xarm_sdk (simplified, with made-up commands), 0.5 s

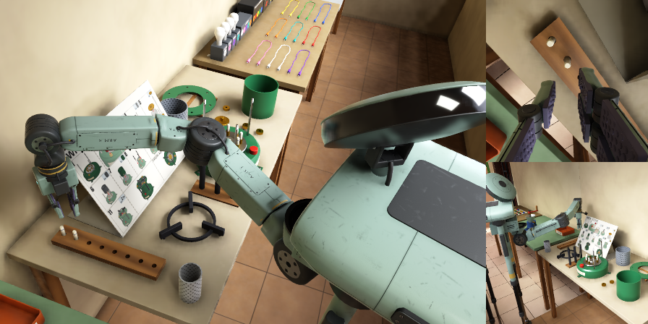R 790 233 149, -1 0 -100, -32 -95 1, 22. Base. Camera 93 538 959, 39 -63 -67, -80 -60 10
arm.set_servo_cartesian([789.8, 233.2, 149.1, 179.6, 0.3, -18.6])
arm.set_gripper_position(158)
base.move(0.0, 0.0, 0.0)

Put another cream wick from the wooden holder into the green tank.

arm.set_servo_cartesian([790.2, 232.9, 98.1, 180.2, 0.1, -18.6])
base.move(-0.1, -0.1, 0.0)
